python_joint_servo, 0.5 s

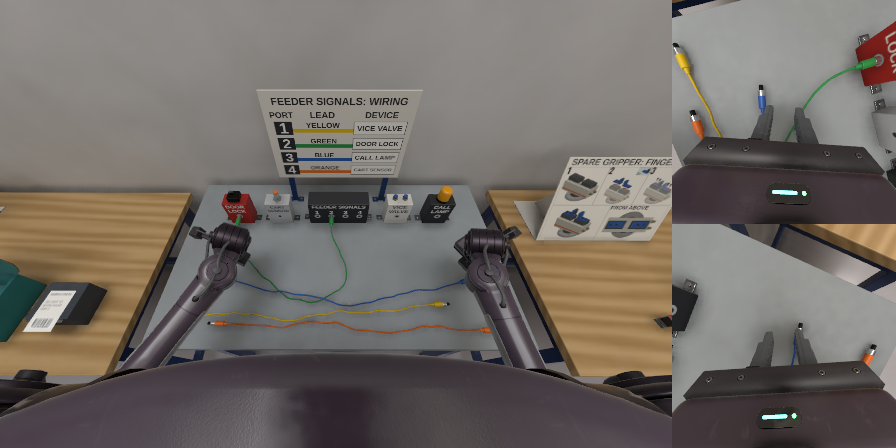R joints -13 22 1 110 20 -86 47, 428 -403 85, 20 -37 -91, -87 -49 0, 30. L joints -6 30 -20 111 18 -93 75, 438 309 85, 20 37 -91, 92 -39 5, 30. Torso joints 874. Base. Head 0 55. Camera 126 0 724, 57 0 -82, 0 -100 0
right.servo_j([-0.227, 0.380, 0.013, 1.917, 0.348, -1.496, 0.825])
right.gripper.move(0.030)
left.servo_j([-0.100, 0.524, -0.352, 1.938, 0.323, -1.615, 1.317])
left.gripper.move(0.030)
torso.move(0.874)
base.move(0.000, 0.000, 0.000)
head.move(0.000, 0.961)

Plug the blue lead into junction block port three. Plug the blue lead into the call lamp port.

right.servo_j([-0.232, 0.445, -0.084, 1.899, 0.443, -1.531, 0.970])
left.servo_j([-0.115, 0.550, -0.383, 1.923, 0.356, -1.630, 1.379])
head.move(-0.003, 0.961)
